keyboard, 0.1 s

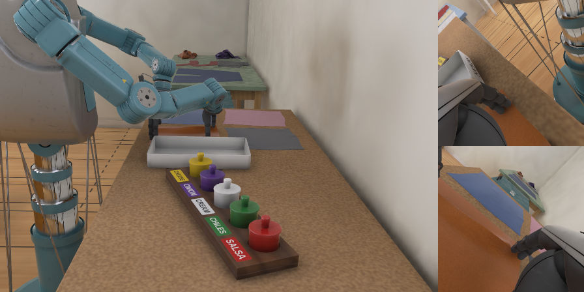R -22 433 1438, -1 98 20, 5 -20 98, 96, tips 15 -12 123, 21 106 124, 4 106 125. L -211 431 1446, 0 98 19, 5 -19 98, 96, tips 15 12 123, 21 -105 124, 4 -106 126. Base. Camera 458, 1 32 95, 100 -3 0

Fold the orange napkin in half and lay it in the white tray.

R> s2 L> s2
